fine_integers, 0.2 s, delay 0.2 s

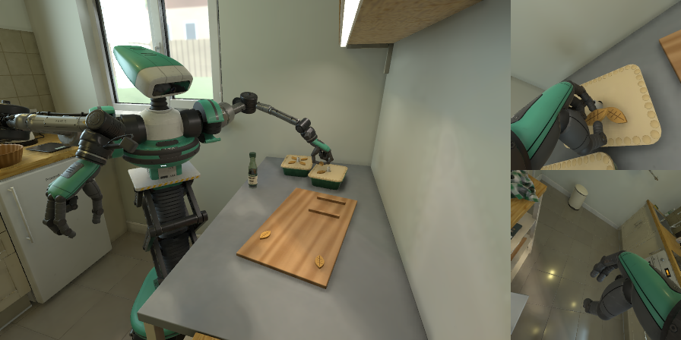R 542 -304 229, 1 0 -100, 45 -89 0, 40, tips 15 20 124, 24 74 125, 6 74 125, -10 40 66, -22 39 59. L 296 695 90, 0 -1 -100, -65 -76 1, 10, tips 18 -29 106, 18 -63 108, 6 -45 64, -10 -41 58, -22 -41 52. Base. Camera 1144 -248 540, -78 50 -36, 54 84 0
54234,-30365,22942,30546,7255,96,3960,1517,1964,12409,2399,7430,12491,610,7419,12532,-994,4031,6573,-2156,3925,5940,29579,69452,9014,29427,-10802,-35,978,1754,-2905,10615,1771,-6307,10770,644,-4459,6405,-973,-4149,5787,-2162,-4127,5218,0,0,0

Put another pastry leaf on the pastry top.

54272,-30385,22882,30548,7255,83,3952,1526,1949,12411,2396,7435,12489,606,7395,12529,-996,4029,6583,-2132,3927,5946,27483,73654,8008,30662,-6647,-113,660,1736,-3034,10513,1864,-6012,10624,645,-4467,6405,-991,-4084,5836,-2127,-4050,5218,-11,-3,-4
